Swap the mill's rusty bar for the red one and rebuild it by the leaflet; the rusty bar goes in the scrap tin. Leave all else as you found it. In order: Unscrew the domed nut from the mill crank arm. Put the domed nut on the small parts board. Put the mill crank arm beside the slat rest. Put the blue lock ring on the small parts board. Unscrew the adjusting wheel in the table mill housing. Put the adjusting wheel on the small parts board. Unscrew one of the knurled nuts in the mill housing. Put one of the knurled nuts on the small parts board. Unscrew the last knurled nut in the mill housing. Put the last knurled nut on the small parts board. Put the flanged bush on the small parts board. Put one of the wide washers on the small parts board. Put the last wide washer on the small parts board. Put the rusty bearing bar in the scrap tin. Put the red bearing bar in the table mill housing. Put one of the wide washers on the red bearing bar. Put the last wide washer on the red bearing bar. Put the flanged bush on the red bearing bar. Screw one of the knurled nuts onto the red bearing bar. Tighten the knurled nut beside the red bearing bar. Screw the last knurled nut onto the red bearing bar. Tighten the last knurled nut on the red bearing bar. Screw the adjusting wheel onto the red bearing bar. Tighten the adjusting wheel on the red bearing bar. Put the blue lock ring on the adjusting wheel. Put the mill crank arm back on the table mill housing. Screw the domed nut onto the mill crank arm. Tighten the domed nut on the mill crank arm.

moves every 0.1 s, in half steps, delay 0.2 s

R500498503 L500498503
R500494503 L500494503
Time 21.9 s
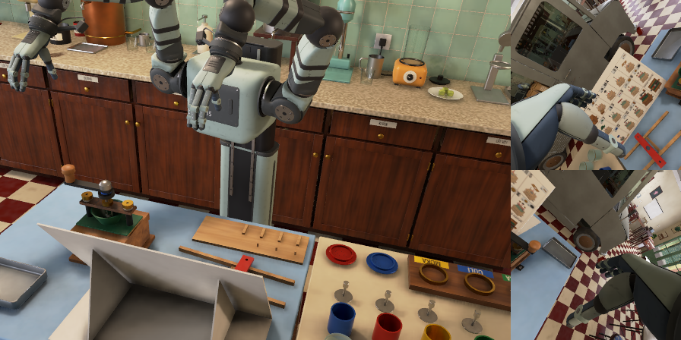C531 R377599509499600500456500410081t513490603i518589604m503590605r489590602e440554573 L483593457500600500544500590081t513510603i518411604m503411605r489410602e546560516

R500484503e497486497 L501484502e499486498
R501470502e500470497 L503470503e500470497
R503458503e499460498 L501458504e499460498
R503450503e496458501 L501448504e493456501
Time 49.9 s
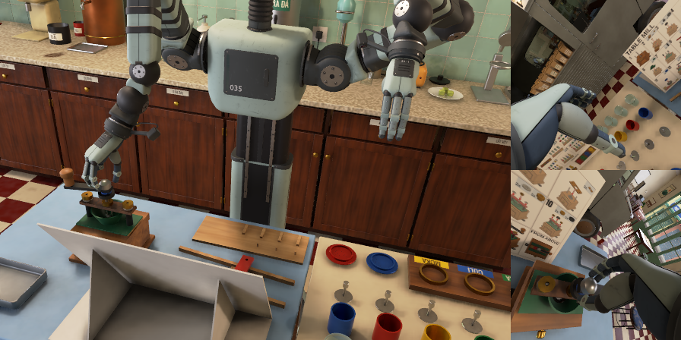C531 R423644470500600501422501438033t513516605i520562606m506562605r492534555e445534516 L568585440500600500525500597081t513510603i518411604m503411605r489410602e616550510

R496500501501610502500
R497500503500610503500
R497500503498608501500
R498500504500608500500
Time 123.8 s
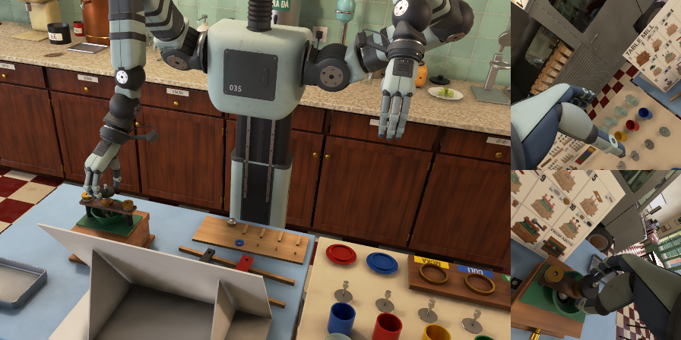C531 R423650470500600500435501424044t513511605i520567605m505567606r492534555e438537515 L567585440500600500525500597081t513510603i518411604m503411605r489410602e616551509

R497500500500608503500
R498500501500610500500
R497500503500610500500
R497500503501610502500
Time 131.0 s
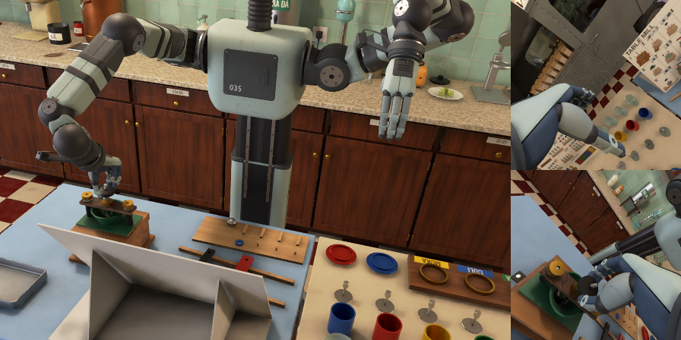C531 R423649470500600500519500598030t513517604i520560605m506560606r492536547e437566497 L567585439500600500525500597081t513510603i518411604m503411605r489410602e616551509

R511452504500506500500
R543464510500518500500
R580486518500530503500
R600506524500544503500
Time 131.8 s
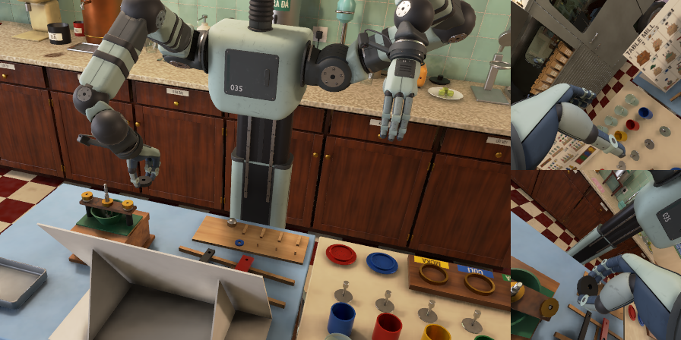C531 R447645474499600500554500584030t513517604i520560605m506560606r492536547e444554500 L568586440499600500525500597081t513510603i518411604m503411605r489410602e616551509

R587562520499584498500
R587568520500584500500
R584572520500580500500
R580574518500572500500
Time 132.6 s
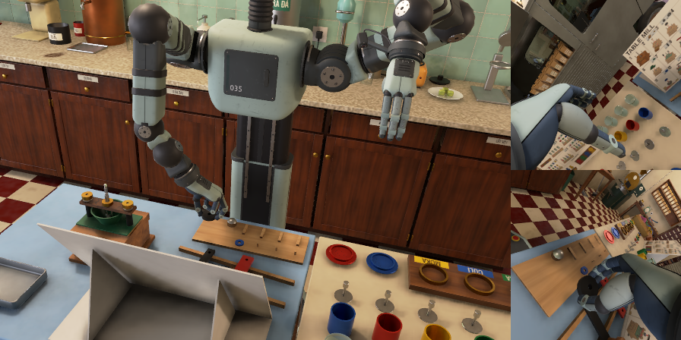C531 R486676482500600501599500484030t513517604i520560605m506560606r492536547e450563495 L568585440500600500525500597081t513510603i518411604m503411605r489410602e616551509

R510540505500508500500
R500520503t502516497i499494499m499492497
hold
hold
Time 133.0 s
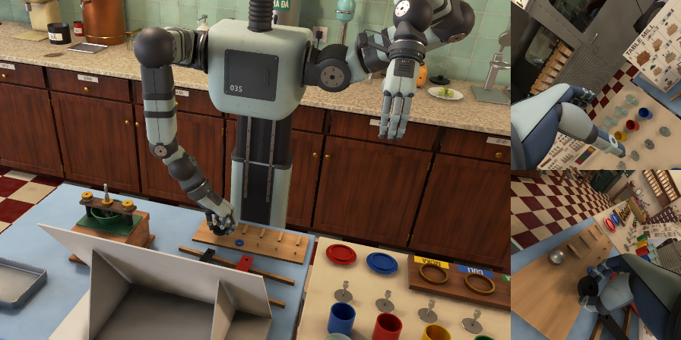C531 R490685483500600501597500475030t511517604i520559605m506560606r492537547e451571493 L567585439500600500525500597081t513510603i518411604m503411605r489410602e616551509

hold
hold
hold
R500498500
hold
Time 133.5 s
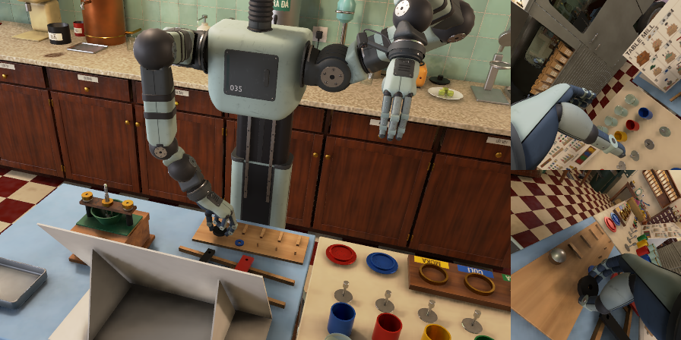C531 R490686483500600500597500475030t512517604i520560605m505560605r492537547e451572492 L568585440500600500525500597081t513510603i518411604m503411605r489410602e616551509

R498498501
hold
R498498501t503516496
hold
R498510501
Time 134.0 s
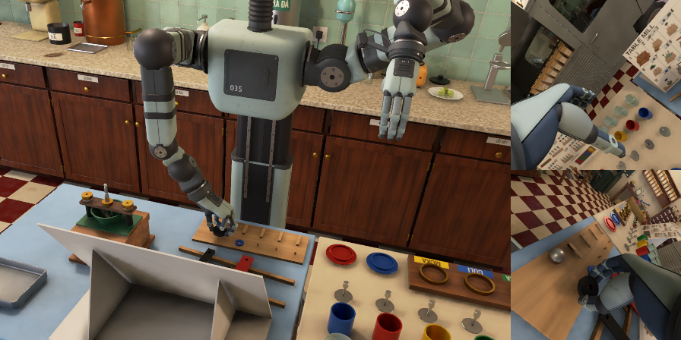C531 R490686482500600500597500475030t512517604i520560605m505560605r492537547e451572492 L567585440500600500525500597081t513510603i518411604m503411605r489410602e616551509

R500522503
R500526503
R497522503
R497512503
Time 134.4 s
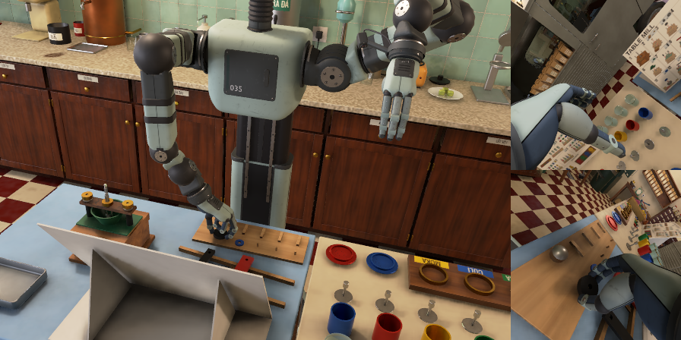C531 R490689482500600501597500475030t513517604i520560605m505560605r492537547e451574492 L567585440500600500525500597081t513510603i518411604m503411605r489410602e616551509

Rt501515497i499492498
hold
hold
R500502503t500513497i500494498m500494498
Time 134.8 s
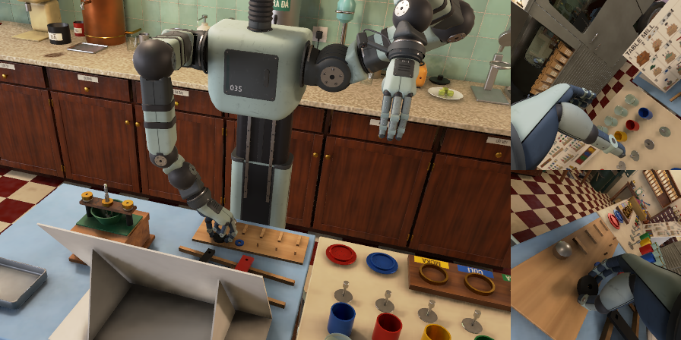C531 R490691482500600500597500475030t513517604i520560605m505560605r492537547e451577491 L567585440500600500525500597081t513510603i518411604m503411605r489410602e616551509

Rt500506499i500498499m500497499
Rt500501500i500501500m500501500
Rt500499500
Ri500501500m500501500
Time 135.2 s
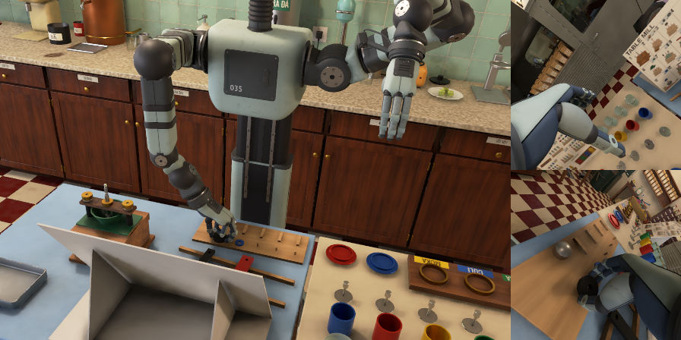C531 R490691482500600500597500475031t513516604i520561605m505560605r492537547e451577491 L567585440500600500525500597081t513510603i518411604m503411605r489410602e616551509

Rt500499500i500501500m500501500
Rt500498500i500503500m500503500
Rt500494500i500507500m500508500r500499502
Rt500491500i500509500m500510500r500498505
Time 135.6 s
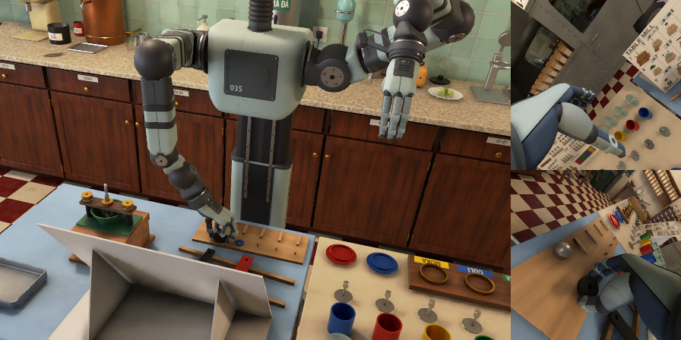C531 R490691482500600500597500475033t513515604i520562605m505561605r492537547e451577491 L567585440500600500525500597081t513510603i518411604m503411605r489410602e616551509

Rt500491500i500509500m500510500r500498505
Rt500493500i499507501r500498505
Rt500497500i499505500m501505501r500499504
R498500501t500502500
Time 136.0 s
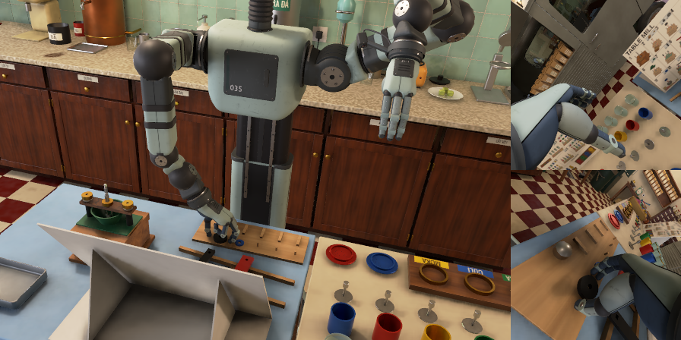C531 R490691482500600500597500475051t513507604i520571605m505571604r492534552e451577491 L567585440500600500525500597081t513510603i518411604m503411605r489410602e616551509

R498484501i500502500m501500501r500500502
R498464501500504500500t500503500i501498500m500499501
R493440498500524500500i501496500m500496500
R482426497500552500500
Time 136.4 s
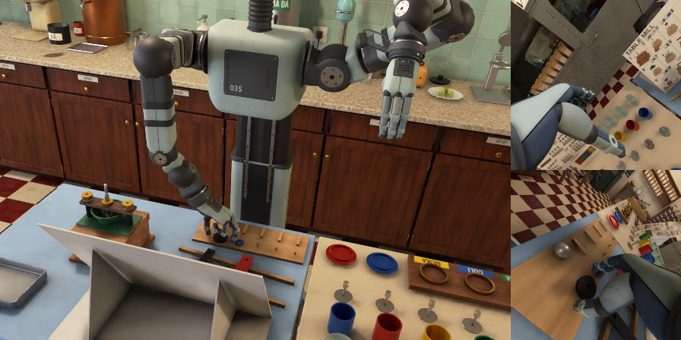C531 R490689482500600500597500475053t513508604i519573605m506573605r492534555e451576492 L567585439500600500525500597081t513510603i518411604m503411605r489410602e616551509

R469432495498578501500
R461448492498596501500i500499500
R464464492500592500500e506458519
R472476495500578500500e498472513
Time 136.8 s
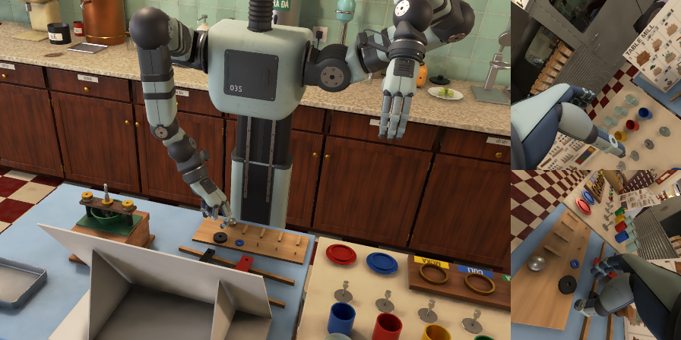C531 R485675481500600500576500435048t513509604i520570605m506570605r492534555e449562496 L567585440500600500525500597081t513510603i518411604m503411605r489410602e616551509

R476480494501572502500e507484508
R476480494501570502500e524490503
R478482496498568501500e537502497
R478484496498568501500e539512493
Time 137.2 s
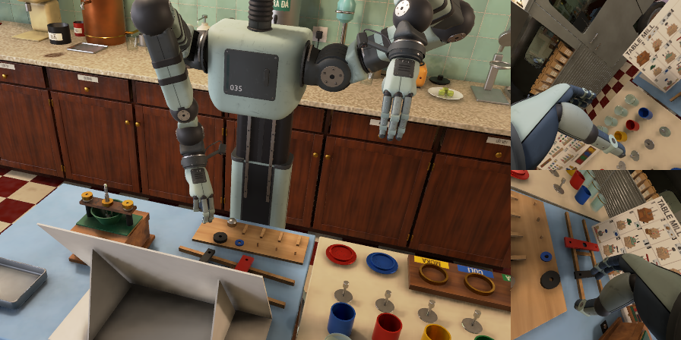C531 R479669479500600501525501403048t513509604i520569605m506570605r492534555e450555499 L567585439500600500525500597081t513510603i518411604m503411605r489410602e616551509

R476482494500576503500e536520490
R474480491500590503500e539516493
R471480491500598503500e536514495
R468478494500604503500e527508498
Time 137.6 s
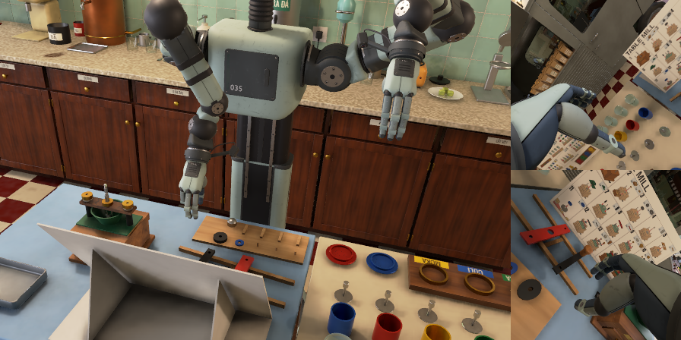C531 R474664477501600500462500407048t513509604i520569605m506570605r492534555e459557498 L568585440500600500525500597081t513510603i518411604m503411605r489410602e616551509

R469478495500608503500e516508497
R469480495501608502500e513506499
R468482494500606500500e511502501
R468480494498606501500e509504498
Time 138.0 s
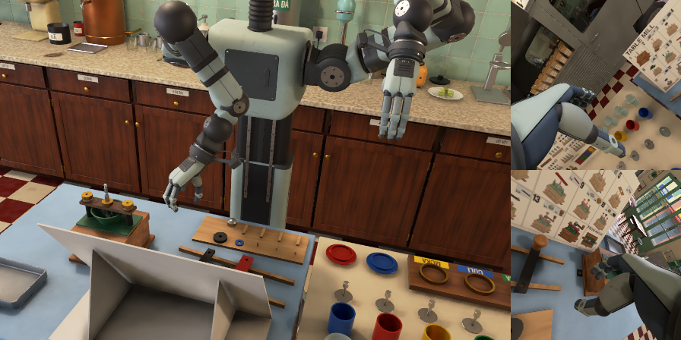C531 R468660476500600500412500453048t513509604i520569605m506570605r492534555e462558497 L568585440500600500525500597081t513510603i518411604m503411605r489410602e616551509

R467480492501606502500e503510495
R465480493501604502500e498512494
R465480493500604500500e492514494
R464482492500606500500e484518490
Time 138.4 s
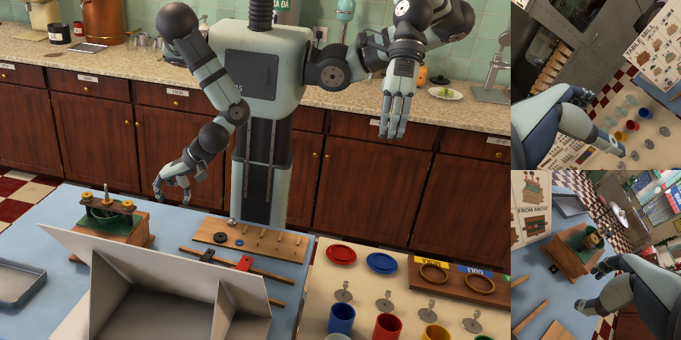C531 R460655473500600500409500541048t513509604i520569605m506570605r492534555e462559497 L568585440500600500525500597081t513510603i518411604m503411605r489410602e616551509

R461482492500606500500e475520490
R459484493500604500500e461518492
R454484493500604500500e442520492
R448486490500604500500e422522496
